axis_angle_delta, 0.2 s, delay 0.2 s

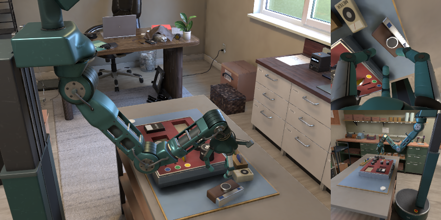R 553 -10 117, -1 0 -100, -74 -67 1, 54, tips 0 -35 152, 31 18 152, -30 18 152. Base. Camera 220 -1000 885, 11 89 -45, 99 -13 -1

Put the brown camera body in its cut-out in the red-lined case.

position: 1.3 -2.5 -2.7; rotation: -0.07 -0.10 -0.99 1.8; gripper: 5.4; thumb: 0.0 0.0 0.0; index: 0.0 0.0 0.0; middle: 0.0 0.0 0.0
base: 0.0 0.0 0.0
